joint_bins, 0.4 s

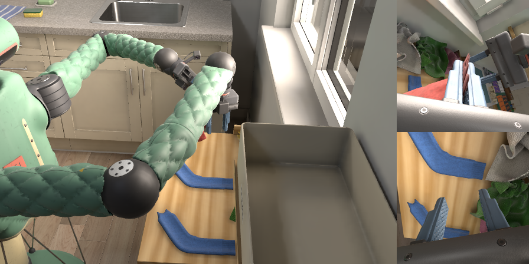R joints 104 1 -85 88 -77 95 -38, 656 289 227, 0 0 -100, 81 59 0, 44. L joints 106 102 -92 140 72 -25 71, 586 414 282, 87 -45 -20, -20 -69 69, 4. Torso joints 462. Camera 897 -750 933, -23 79 -56, 96 29 3

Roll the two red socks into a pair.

108 136 145 125 144 113 109 139 126 128 136 126 131 131 93 0 128
